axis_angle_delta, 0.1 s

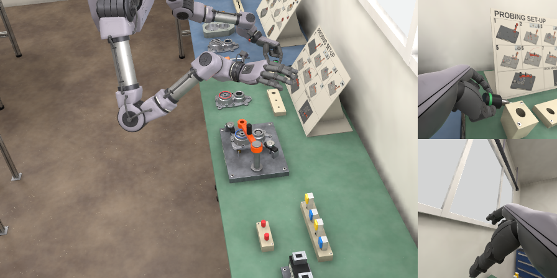R 569 -331 465, 88 -15 -44, 32 -50 80, 96, tips 15 -12 123, 26 105 124, 5 106 125, -16 106 122, -40 102 103. L 523 386 68, 24 -61 -76, -96 -26 -9, 14, tips 14 -25 124, 22 -64 125, 5 -44 64, -12 -41 57, -27 -39 52. Base. Camera 558 -1575 1333, -14 74 -66, 99 13 -7

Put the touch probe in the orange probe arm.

right position: 0.0 0.0 0.0; rotation: 0.64 -0.37 0.67 0.1; thumb: 0.0 0.0 0.0
left position: -0.4 -2.3 3.7; rotation: 0.37 -0.33 -0.87 10.3; gripper: 0.0; thumb: 0.4 -2.0 -0.6; index: -0.1 1.8 -0.7; middle: 0.0 -0.1 -0.1; ring: 0.0 -0.1 -0.1; little: 0.0 0.0 0.0
base: 0.0 0.0 0.0
